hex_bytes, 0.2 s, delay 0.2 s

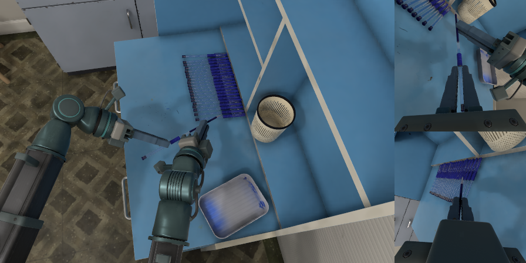R 44 667 314, 25 52 81, 37 73 -58, 4. L -63 664 264, 85 51 -9, 38 -73 -56, 8. Camera 736, 3 91 41, 100 -4 0

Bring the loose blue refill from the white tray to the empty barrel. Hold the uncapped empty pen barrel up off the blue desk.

7FA7FE7FA800800800FEB800800800800800800FFF
